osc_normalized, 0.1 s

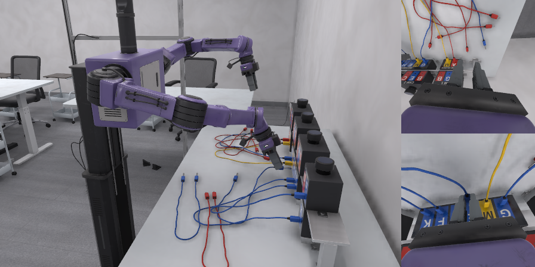R 628 -19 908, 47 0 -88, 0 100 0, 13. L 505 381 1113, 29 -7 -96, 24 97 0, 26. Base. Camera 561 -1085 1446, -20 91 -37, 98 21 -1

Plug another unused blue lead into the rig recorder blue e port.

[0.014, 0.001, -0.001, 0.000, 0.000, 0.000, 1.00, 0.000, 0.000, 0.000, 0.000, 0.000, 0.000, 0.45, 0.000, 0.000, 0.000]
